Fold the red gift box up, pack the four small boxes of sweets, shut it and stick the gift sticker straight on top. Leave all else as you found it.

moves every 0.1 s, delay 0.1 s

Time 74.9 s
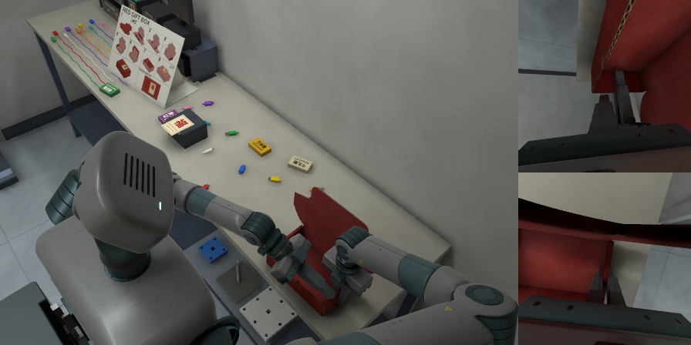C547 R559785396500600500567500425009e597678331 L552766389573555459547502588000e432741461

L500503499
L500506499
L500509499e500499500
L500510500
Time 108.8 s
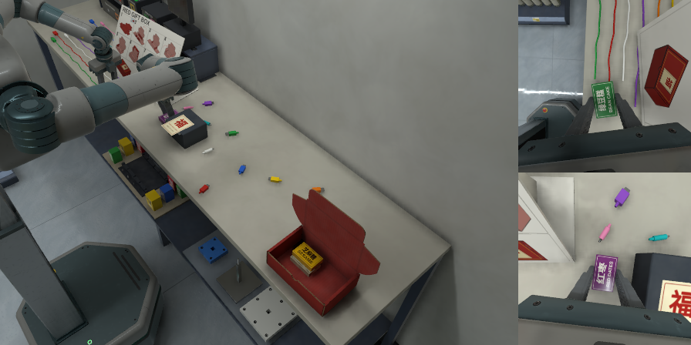C547 R412786595513599511563500422048e442685520 L340786641486598511563500578048e272684636

L500499499500500500495
L500499499500500500504
R500499499
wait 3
R498486496 L502485496
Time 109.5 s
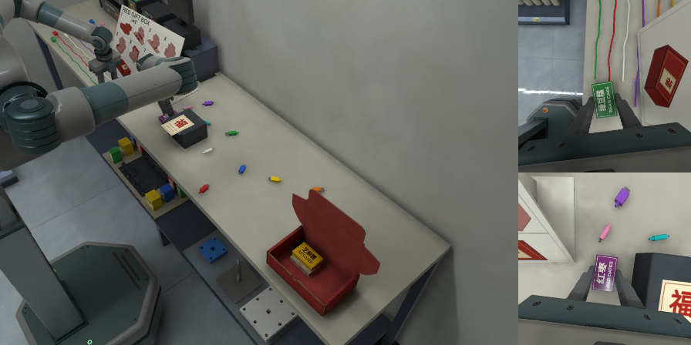C547 R412786595513599511563500422048e442685520 L340786641486598511563501578048e272684636

R496472492 L505470492
R493453486 L510451485500504499500
R488443477 L513443476499510500500
R482444464500499500500 L518452465497522500500
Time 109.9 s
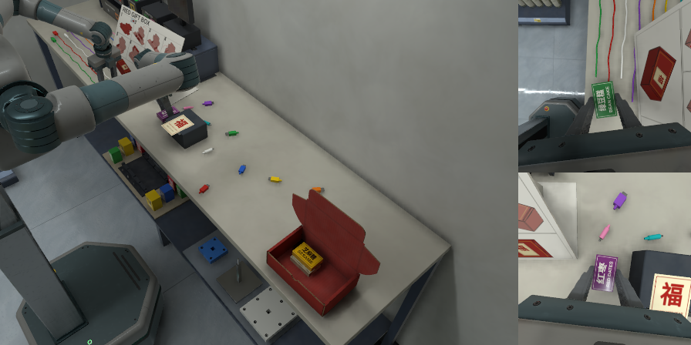C547 R411778593513599511563500422048e445680519 L341778639487599511563500577048e271681637

R475452451500497500500 L521468456496533500500e516491504
R474462441 L523481451495540500500e521494505
R478469436499498501500 L522487449495543500500
R494479432498500502500 L523488448494544500500
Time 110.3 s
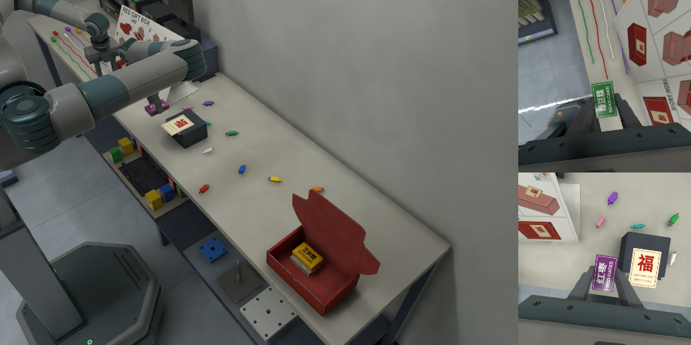C547 R403760576514598512565501424048e453665512 L349764624492599511589502546048e276677638

R512487430497502503500e532486457 L522488448494544500500
R528495430496504504500 L523488448494543500500
R535499431496505504500 L523489448494543499500
R538501432496506504500 L523489448495543499500
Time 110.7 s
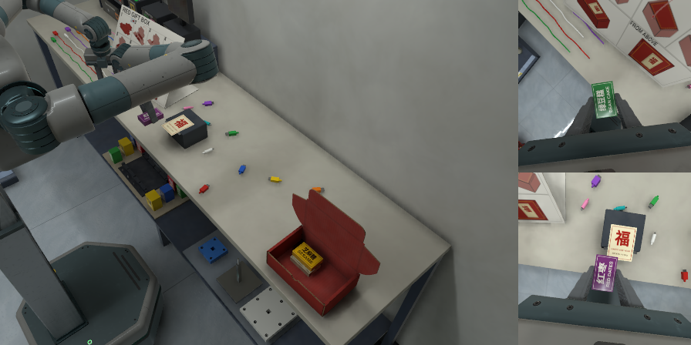C547 R405755556511599510564501423048e462661500 L356761609496600508600504501048e284676639

R538501432496506504500 L522489450495543499500e540496501
R538501433496506504500 L520490454495539500500
R538501433497506504500e522497422 L517491461496533500500
R538501433497506504500e518496417 L511494474497521500500
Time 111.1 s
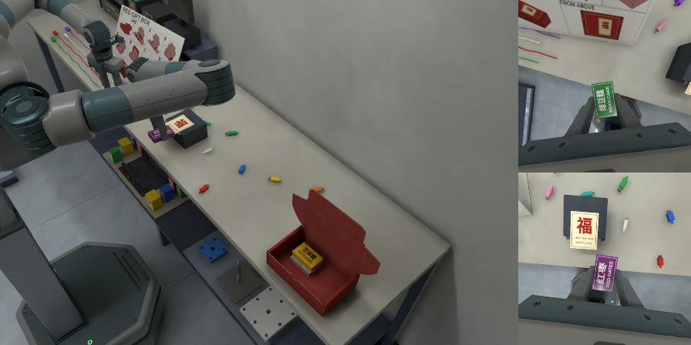C547 R419756533507600506558501419048e474661475 L364757592500600503588502452048e297676640

R536500435497506504500
R532500441497505504500
R526500451497504503500
R517500469
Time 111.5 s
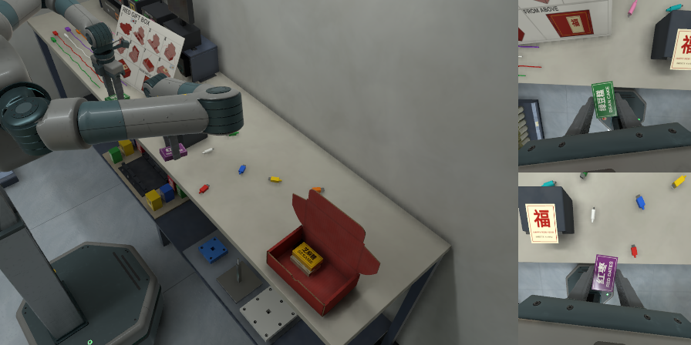C547 R433756509501600502552501415048e479660440 L367756585500600500577500436048e303675639

R508500485
hold
hold
hold
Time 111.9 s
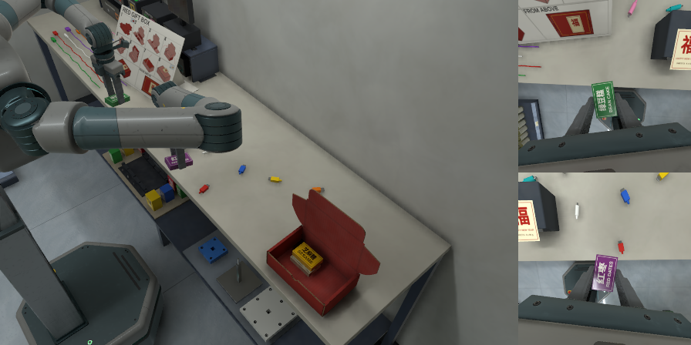C547 R437757503500600501551501414048e479660435 L367756585500600500577500437048e303675639

hold
hold
L499499499
R499499500 L498499499
hold
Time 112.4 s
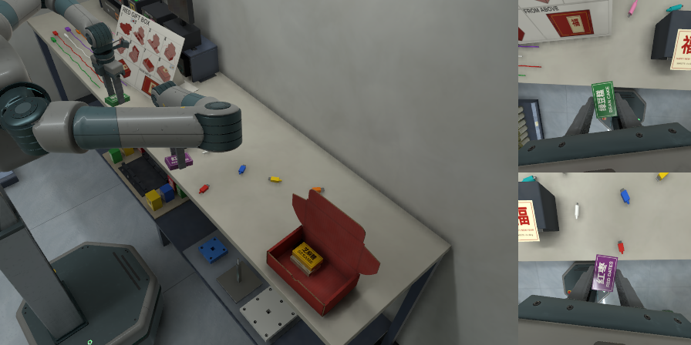C547 R437757503500600501551500414048e479660435 L367756586500600500577500437048e303675639

hold
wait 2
B500497500
B500492500
L500499499 B500485500
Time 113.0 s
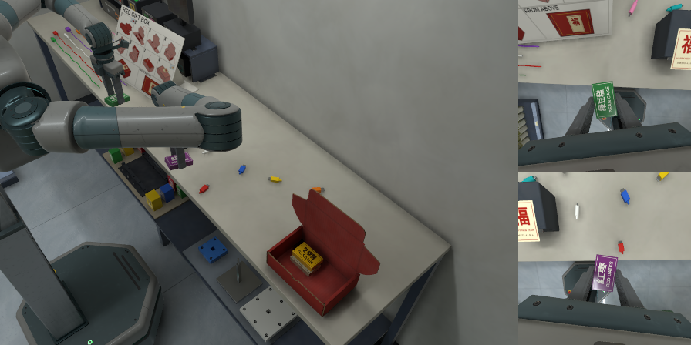C547 R437757503500600500551500414048e479660435 L367756585500600500577500437048e303675639

B499479500
B499473500
B499467500
B499462501
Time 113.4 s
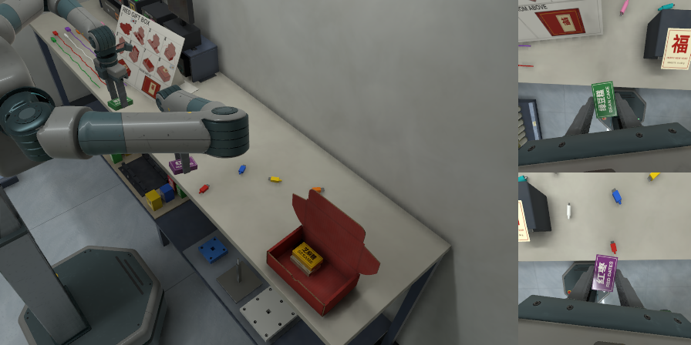C547 R443757495500600500551500414048e487660426 L373756577500600500577500437048e311675630

B499457501
B499452500
B498447500
B498443501
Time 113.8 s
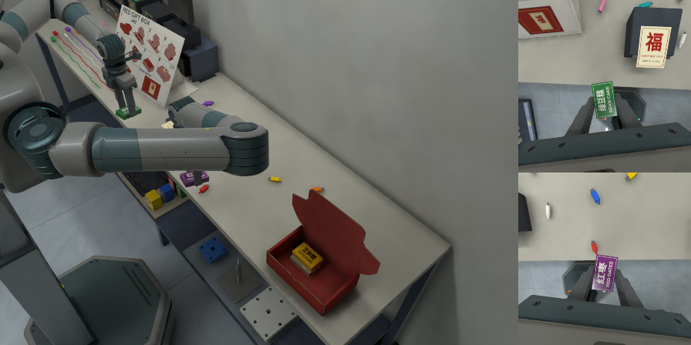C547 R455757481500600500551500414048e500660410 L385756563500600500577500437048e323675614

B499439501
B499436500
B498433500
B498431500
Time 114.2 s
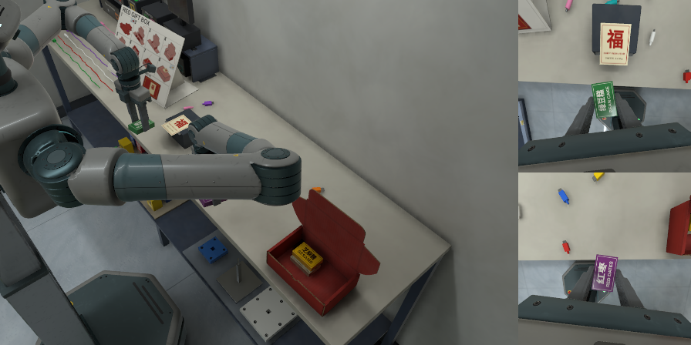C547 R470757463500600500551500414048e512660395 L400756544500600500578500437048e336675598

B498429501
B498427501
B498426501
B498426500
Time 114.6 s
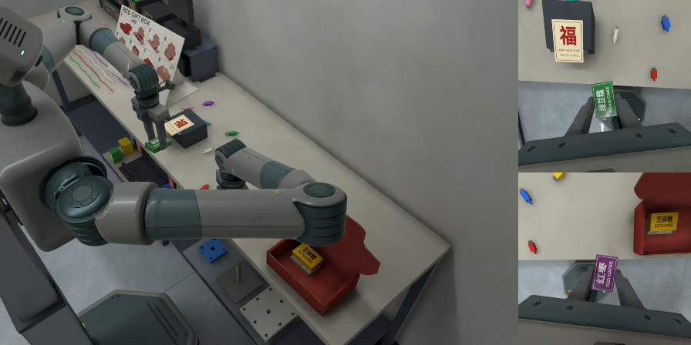C547 R489757439500600500551500414048e532660371 L419756520500600500578500437048e355675574

B498427500
B498427500
B498428501
B498430501
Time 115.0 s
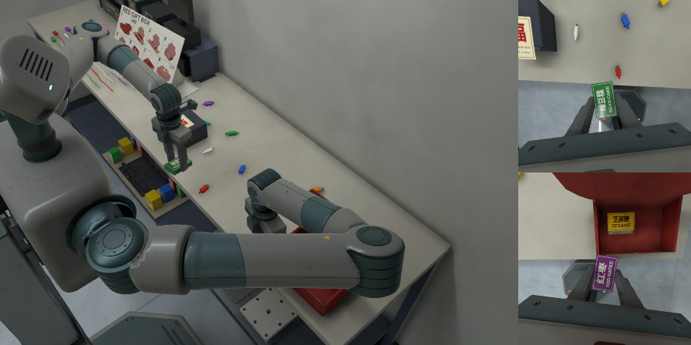C547 R509757414500600501551500414048e552660346 L439756496500600500578500437048e375675549

B498432501
B498435500
B498438500
B498442500
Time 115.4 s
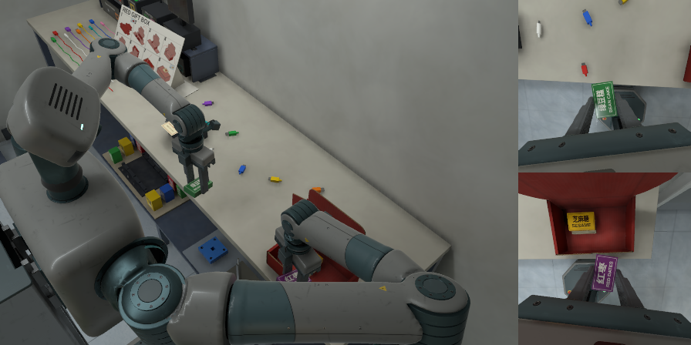C547 R528757391500600501551500414048e571660324 L457756472500600500578500437048e393675526

B499445501
B499450501
B499455500
B499460500
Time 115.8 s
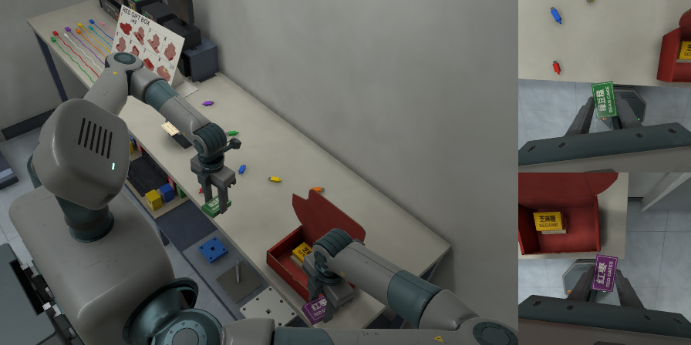C547 R543757372500600501552501414048e586660305 L472756454500600500578500437048e408675507

B499465500
B499471500
B499477500
B499482500
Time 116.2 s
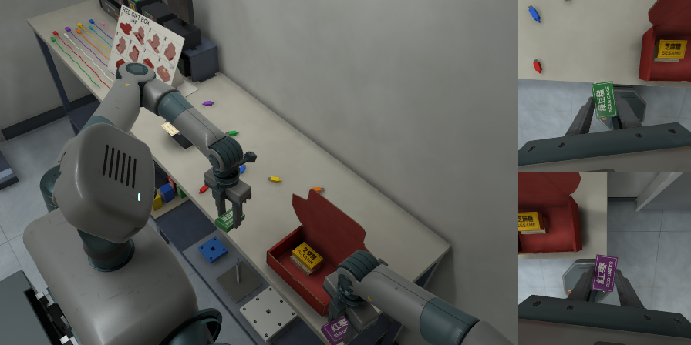C547 R554757359500600501552501414048e597660291 L483756441500600500578500437048e419675494

B500488500
hold
hold
hold
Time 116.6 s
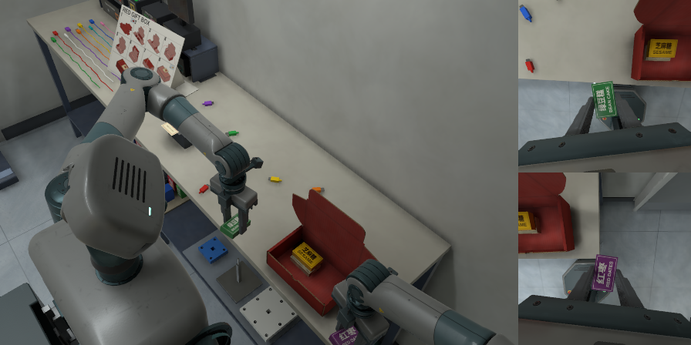C547 R556757356500600501552501414048e599660289 L486756437500600500578501437048e421675491

hold
hold
hold
hold
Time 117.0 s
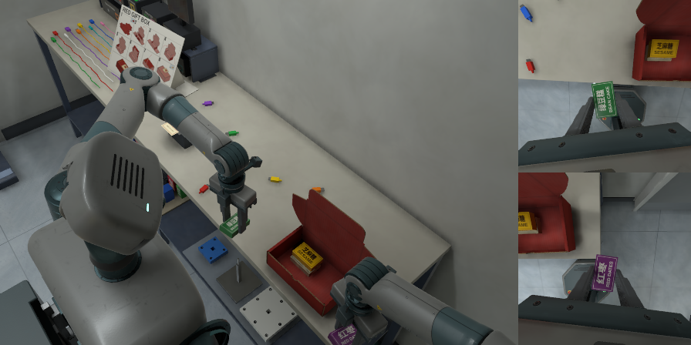C547 R556757357500600500552500414048e599660289 L485756438500600500578500437048e421675491

hold
hold
R498500512501499499500
R496501525501497498500
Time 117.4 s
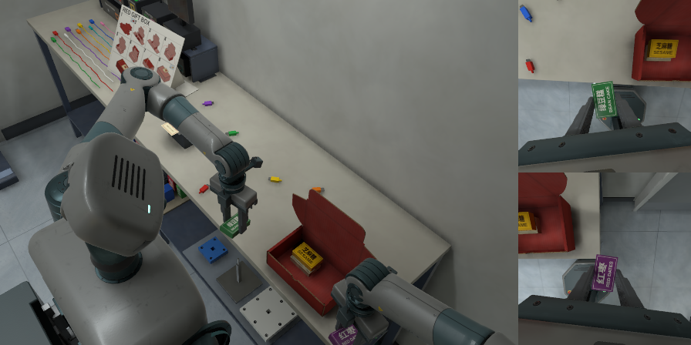C547 R556757357500600501552500414048e599660289 L485756438500600500578500437048e421675491

R495502544502495496500
R494503558503494495500
R493504567504494495500e493501567
R492504570505493495500
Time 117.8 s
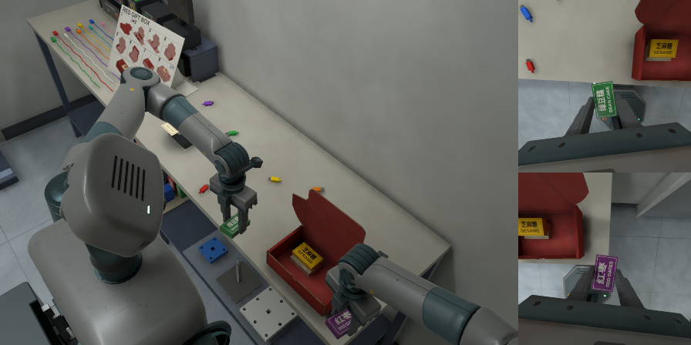C547 R555758372504600503556500417048e598661309 L486756438500600500578500437048e421675491

R491504570505493494500
R491505569505493494500
R493513563505493495500
R496522554504494496500
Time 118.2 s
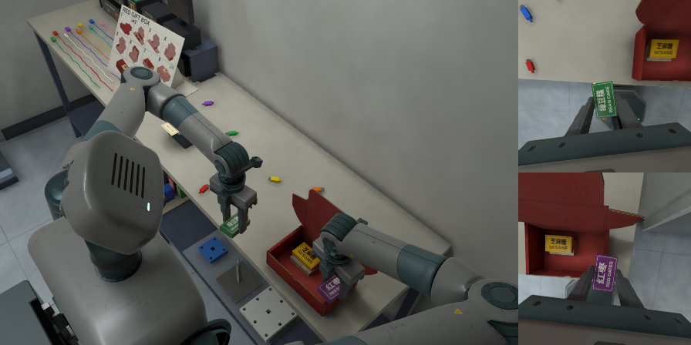C547 R552760394510599507562500422048e594662326 L485756438500600500578500437048e421675491

R499535536503496497500
R502543520
R503545507
R503542502e495528506
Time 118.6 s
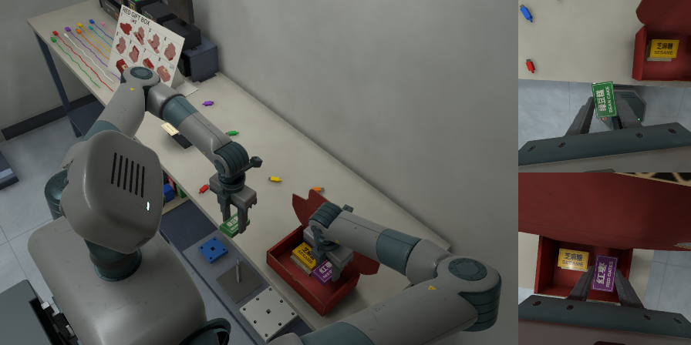C547 R551770409513599511566499425048e589670339 L485756438500600500578500437048e421675491

R502534499
R501526499
R501515498
R499505499500500500512
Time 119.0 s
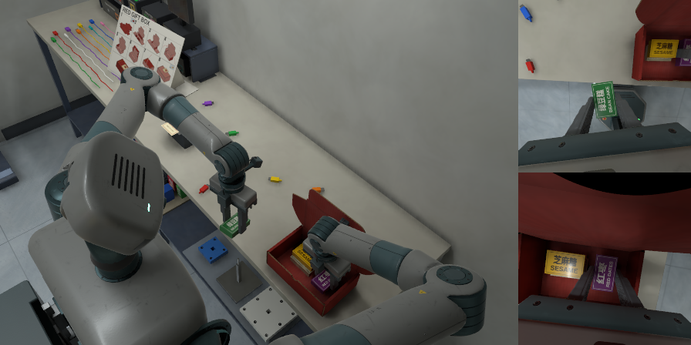C547 R552784410513598511566500425048e588680341 L485756438500600500578500437048e421675491

R498490498
R498475497 L502499498
R498456494 L511500493501501499500
R499445490501501500500 L523500487502502499500
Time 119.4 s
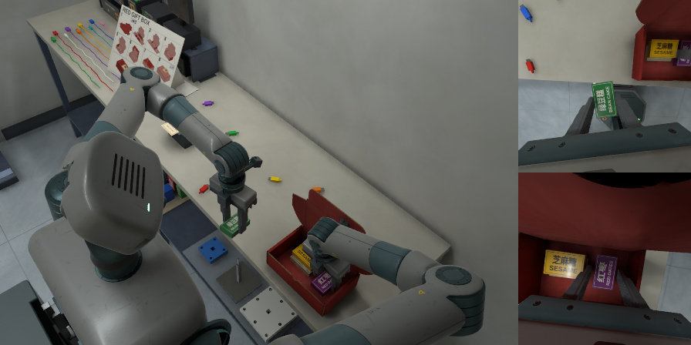C547 R552782410513598511566500425060e588678340 L485756438500600500578500437048e421675491

R505445477501504500500 L540501480503503498500
R514453462501507501500 L553502474503504497500
R523467449502510501500e519476445 L562503469503505496500
R528477442502512501514e518484437 L565503467503505496500
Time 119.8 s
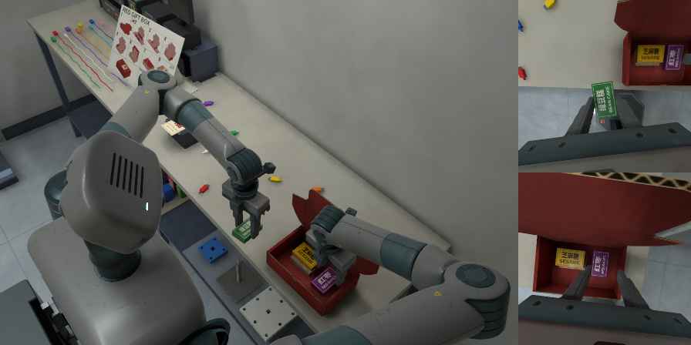C547 R553764404514598512564501423060e592666332 L497757433502600503576500435048e436677489

R529484438502512501500e516488430 L566503467504505496500
R529486438502512501500e512491427 L566503468504505495500
R529487438502513501500 L566503469504505495500
R528487440502513501500 L565503469504505495500
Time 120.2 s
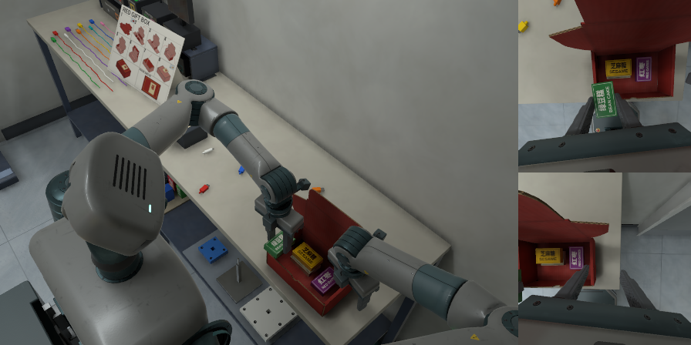C547 R565757381514598513550504414074e599660302 L523759421506600507572500430048e466680477

R525488446502511500500 L564505470504505495500
R521490456502509500500 L561509473503505496500
R513494472 L550521483502504496500
R505497487500503500500 L536533493
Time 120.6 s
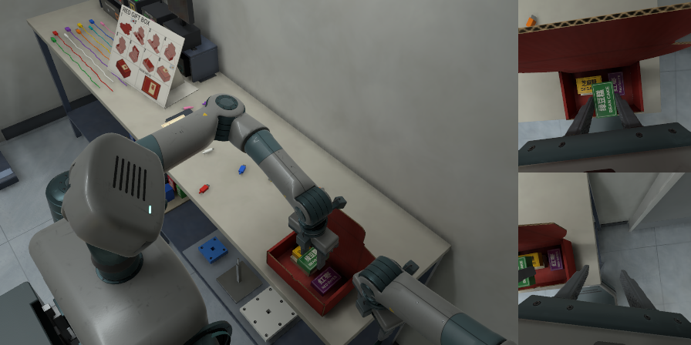C547 R574753363515598515539508408074e598660279 L545762411511599511567501426048e483682465

L520539502
L510539506
L504533506
L501526502
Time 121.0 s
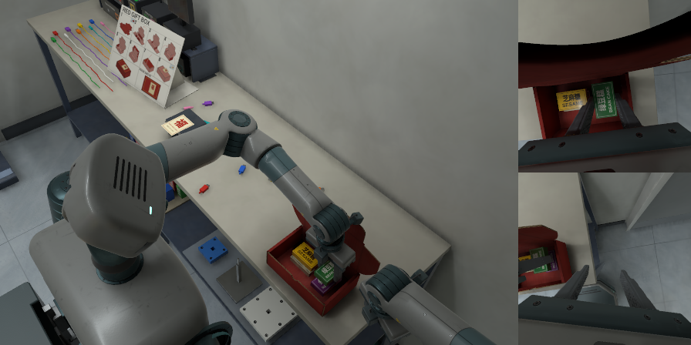C547 R575753361515598514537508408074e598660278 L553773410513599511566500425048e485689461

L499516501
L498505500501500500512
R499499500 L497488500
L496472499500499500500
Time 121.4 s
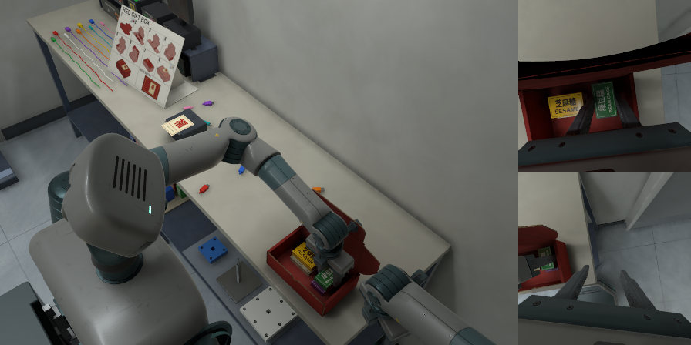C547 R575753361515598514537507408074e598660278 L554780411513598512566500425060e485692460

L492456499497496500500
R497497501500501500536 L485449500492490500500
R493491507501505500500e501495511 L476460503484479501500
R486483515503509500500e502491519 L468477507477469502495e455505534
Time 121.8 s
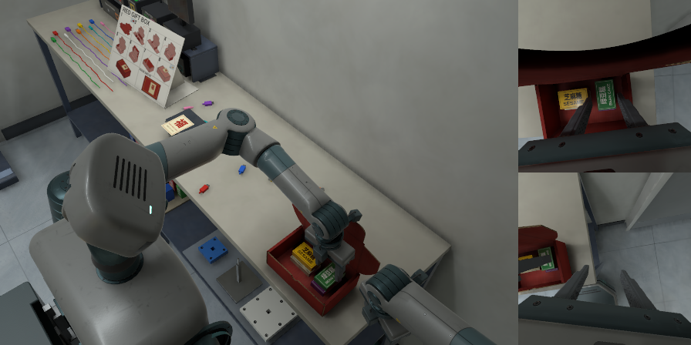C547 R575753361515598514537507407088e598660278 L552768410513599509570497428060e484686464

R477472525505516500500e502487530 L463491510472462502500e440518537
R470464532507521500500e502484539 L461497511470460502495
R466459537508524500500e501482548 L461498511469459502500
R465457539509525500500e499480552 L461498510469459502495
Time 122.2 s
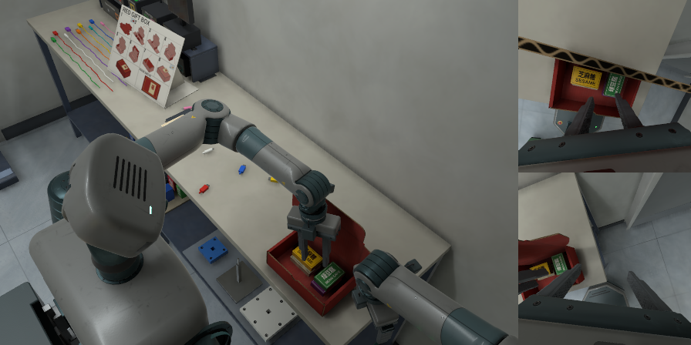C547 R569745368518597516521512403110e599656287 L541762413513598484592483465050e465690476

R467459540510527501500e495480556 L462497510469459502500
R469463542512528501500e492482557 L462498510470460502495
R475470547515530501500e491488555 L463498510470460502500
R481477551517531501500e491496552 L464499509471461502495
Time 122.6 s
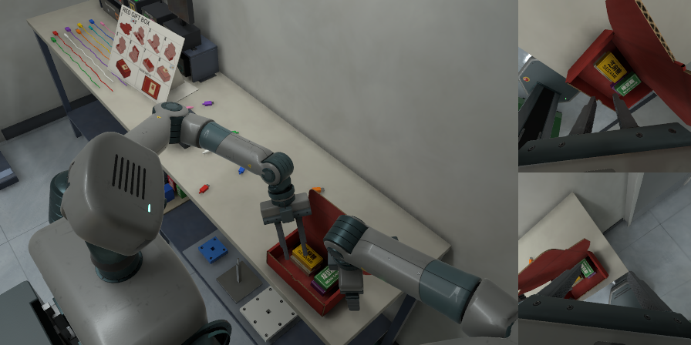C547 R557731382523595521490524403110e597649306 L527761417525587459596482520040e435699484

R484482553519532502500e488502553 L472505505475467501500
R486484553520532502500e486505553 L482513499480474501497
R489487551519531501500e484506553 L496522491488484501500
R492492549517527501500 L507527486
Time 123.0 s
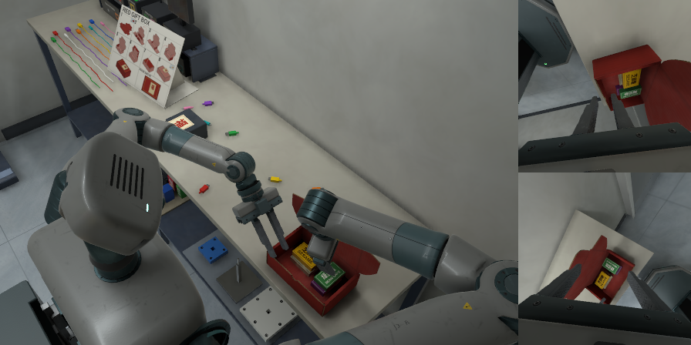C547 R551724400531590530456542421110e593648325 L517763419544573448579496561032e409705484

R499503543512519500500 L512529484498498500500
R505514537508511500500 L512527485
R509521530 L508518489
R509521524
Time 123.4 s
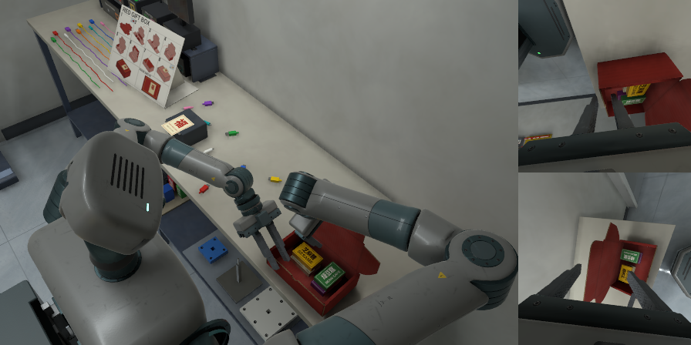C547 R550724416539585534437552442110e588652340 L520773415547570447575501566032e410712481

R506514515
L499499498
hold
hold
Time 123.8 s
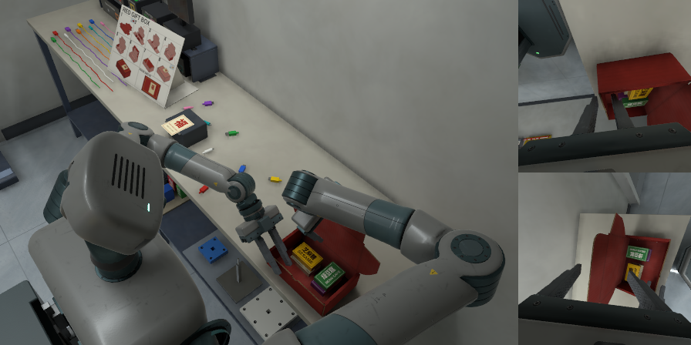C547 R552730423540585535436553444110e587657343 L521775414547570447575500566032e411714481

hold
hold
hold
R500499498 L501499499
hold
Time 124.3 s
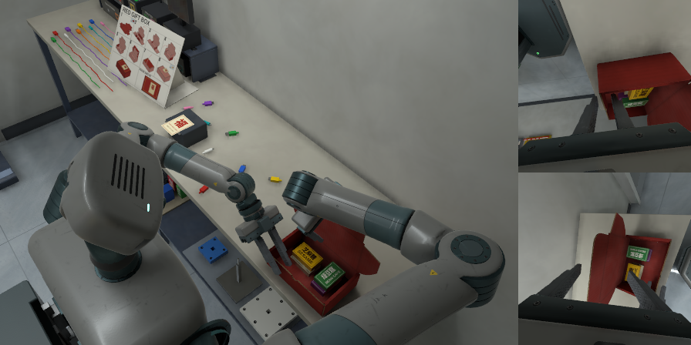C547 R552730423540585535437553444110e587657343 L521775414547570447575500566032e411714481

hold
hold
R500499498500500500474 L500500499501500500468
hold
L500499498
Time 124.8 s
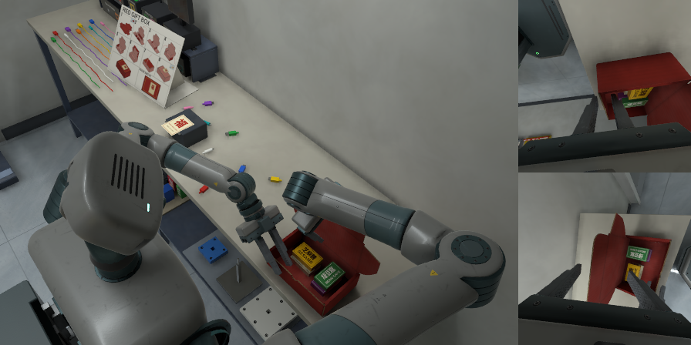C547 R552730423540585535437553444096e587657343 L521775414547571447575500566032e412714481

hold
R500499499
hold
R500499499501500499500 L500499499
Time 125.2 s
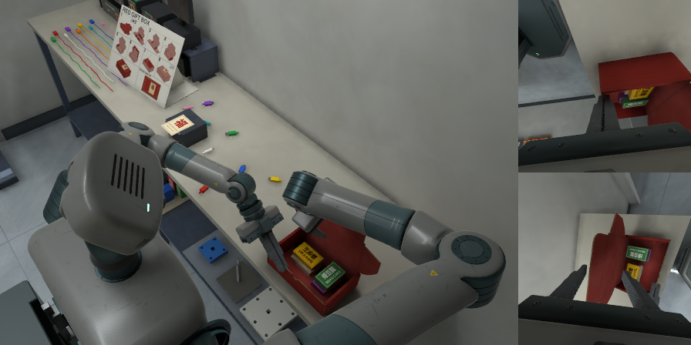C547 R552730423540585535437553444084e587657343 L521775413547571447575500566002e412714481

R500500498504500496500 L500500499
R500501498507500491468 L500502499
R501503498510500488500
R501503500512500486460
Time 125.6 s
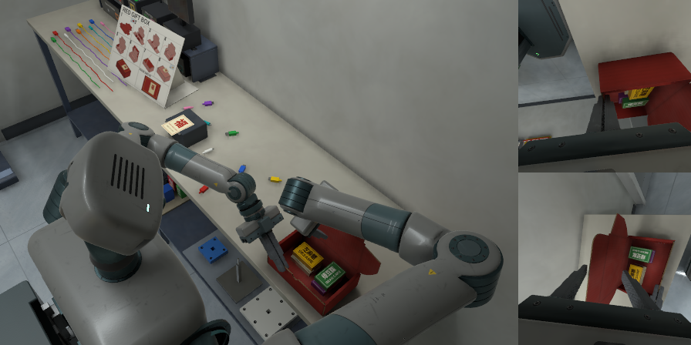C547 R553730423545580540440560447067e587657344 L521775414547571447575500566002e412714481

R503504502513500486467e493512513
R505503504513500486460
R506503505511500488490
R509502507511500488495
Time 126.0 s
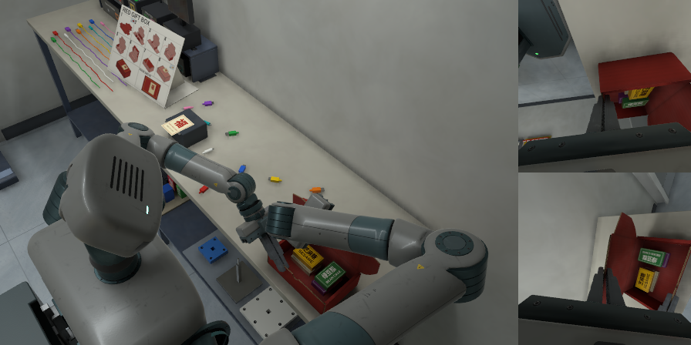C547 R554732424558563551452577458014e584662349 L521775414547571447575500566002e412715481

R511505509511500488486
R516507513511500487500e493509513
R521509517512500486500e490503517
R522513519512500486500e480488529
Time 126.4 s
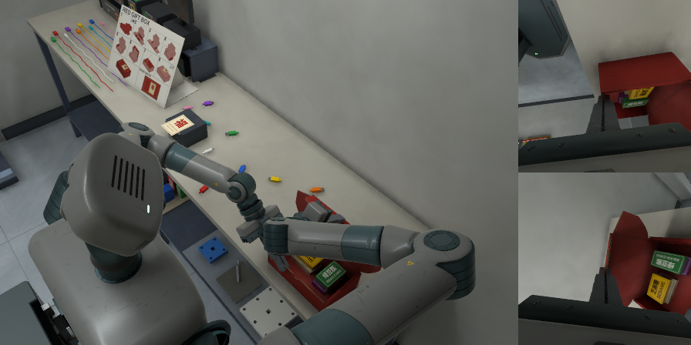C547 R558734428565550558463587467002e583666351 L522775414547571447575500566002e412714481

R522517518511500487500e467473543
R521520517509500489500e455468552
R517520513506501492500e456477547
R512518508504501495500e465487535
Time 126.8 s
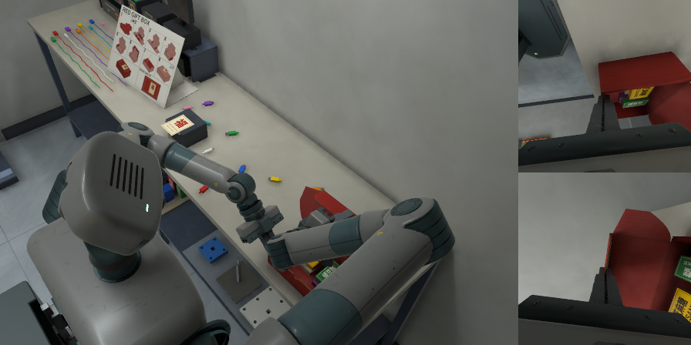C547 R566738435571529564478596481002e573659364 L522775414548571448575499567002e412714481

R501507499499501500500e480485518
R491496490494501506510e491476504 L499502498500500501527
R482488482490501510508 L499501497
R479482479489501513521 L498497498500500500500
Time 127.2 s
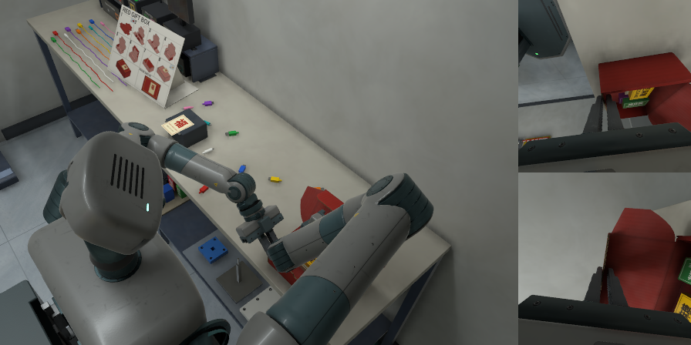C547 R566740435571529564479596481012e564653372 L521776414547571447575500567025e412714481

R479482479487500515500 L494487504
R480482477486500516529 L488478512
R482480467489500513500e509460474 L482466522501500501500
R486478455493499510500 L479458531502500502500
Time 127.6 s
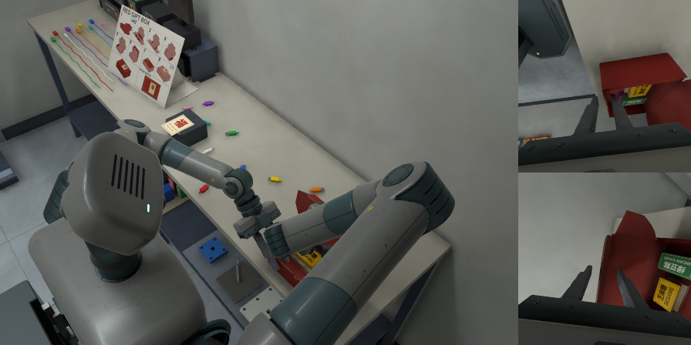C547 R559734428565549558463587467059e566639366 L519771416547571447575500567029e410712482

R497479447493497515500 L482454540505501504500
R508482445490496524500 L487455545508501507520e493459514
R517486447487494531500e542453384 L493458546510500509500
R519488450487493535490e532459377 L496460547511500510500
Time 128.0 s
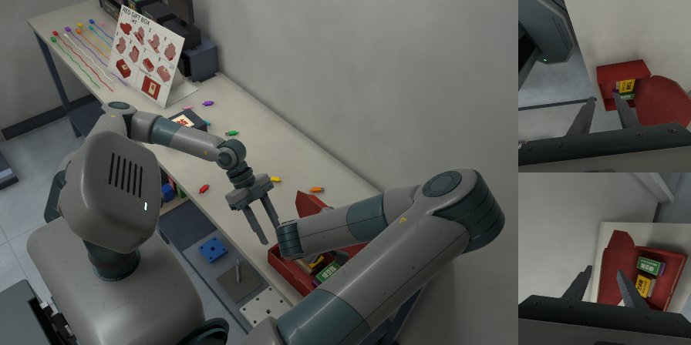C547 R559727411551567553448574457059e575625348 L513756431543576452575500566050e403700486

R516490460488494532500e519470397 L498465542510500509500
R514493473490495527500e505476430 L500472535508500508500
R513496483491496521500e497482459 L502478528507500507500
R514498487491497519500e498490472 L503481525506500506500
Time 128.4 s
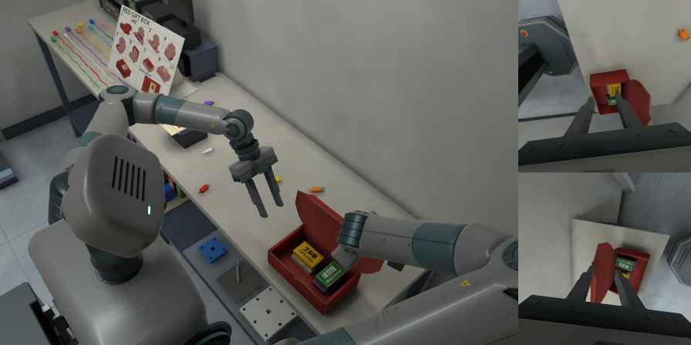C547 R566725397517589543429541443049e583611309 L513744446534586462575500567049e406687490

R517501491491498517500e507508479 L508483523507500507500
R524508498488498517500e518530491 L519484521507501509500
R529517504485498517500e525549506 L530485519508501512500
R531524510483497517500e527563519 L537488518509501514500
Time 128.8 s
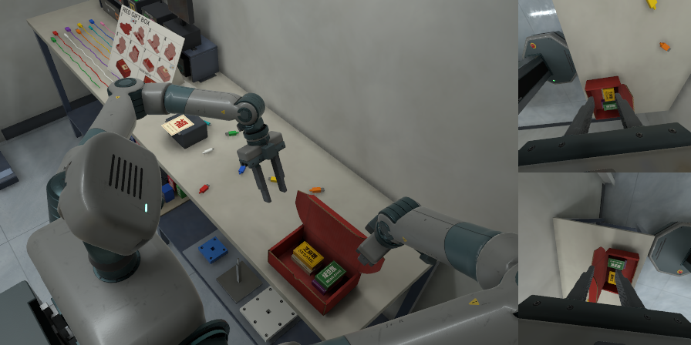C547 R573727397498595530424518437049e587618304 L518738454525592468575503566049e418682491

R530530513483497517500e525572528 L541494516509500514500
R522535512486497514500e517564532 L536505511508500512500
R510538509491498509500e510551529 L525518503506500508500
R499538506495499504500e504535524 L512528497
